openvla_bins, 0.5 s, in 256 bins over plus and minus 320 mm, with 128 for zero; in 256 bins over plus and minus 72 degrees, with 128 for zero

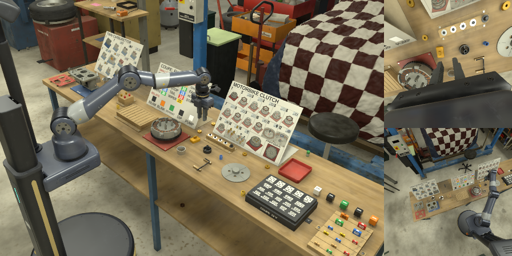R 51 -54 1795, 0 83 56, 71 39 -58, 25. Base. Camera 1099, 0 -84 -55

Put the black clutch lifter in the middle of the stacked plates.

129 129 128 128 128 128 57 147 82 128
